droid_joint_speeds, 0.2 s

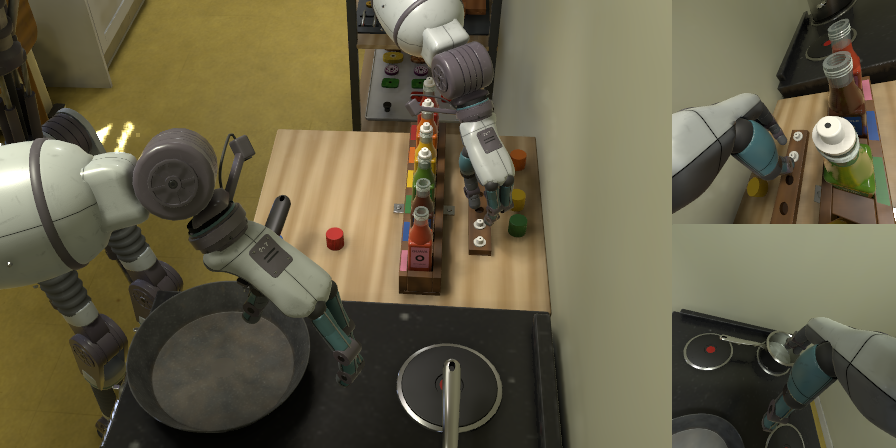R joints 100 49 -84 94 -116 71 -132, 805 -245 324, 0 0 -100, 100 0 0, 119, tips 21 -14 152, 30 130 154, 6 130 155. L joints 83 54 -90 84 77 -39 6, 787 310 60, 0 0 -100, -88 47 0, 13, tips 21 -35 153, 23 -81 155, 9 -54 93. Torso joints 555. Base. Camera 1191 -673 1084, -42 56 -71, 83 55 -5

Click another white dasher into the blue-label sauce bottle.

[0.00, 0.00, 0.00, 0.00, 0.00, 0.00, 0.00, 0.00, 0.000, 0.000, 0.000, 0.000, 0.000, 0.000, 0.000, 0.000, 0.000, -0.08, -0.03, 0.00, -0.05, -0.04, 0.07, -0.01, 0.94, 0.002, -0.023, 0.000, 0.002, 0.029, 0.002, 0.000, 0.000, 0.000, 0.000, 0.000, 0.000, 0.00]
